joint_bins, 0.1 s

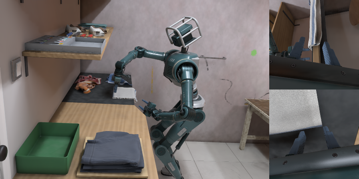R joints 99 5 -110 70 -83 75 -117, 542 -1 869, 14 -6 -99, -1 100 -6, 45. L joints 0 46 -60 109 31 30 58, 322 40 776, 57 -81 14, 41 13 -90, 46. Torso joints 327. Base. Camera 507 1955 1516, -6 -95 -31, -100 4 6

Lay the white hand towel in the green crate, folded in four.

125 121 124 121 127 132 127 98 131 123 127 125 128 125 128 98 128 128 128 128
